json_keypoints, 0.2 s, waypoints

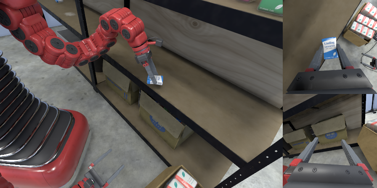R 502 -130 321, 60 80 -7, 72 -57 -40, 80. L 650 143 601, 49 -11 -87, -15 -99 4, 43. Camera 595 -418 1028, 0 72 -69, 100 7 6
{"right": {"points": [429.8, -225.8, 330.1, 465.7, -101.4, 341.2, 537.4, -158.8, 301.7]}, "left": {"points": [591.4, 156.3, 704.6, 645.0, 111.4, 602.1, 654.7, 173.9, 599.4]}}

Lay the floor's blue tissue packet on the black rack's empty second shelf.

{"right": {"points": [429.9, -225.7, 330.0, 465.7, -101.2, 341.2, 537.6, -158.5, 301.8]}, "left": {"points": [631.4, 186.1, 679.9, 685.0, 151.6, 573.5, 685.8, 214.6, 572.1]}}
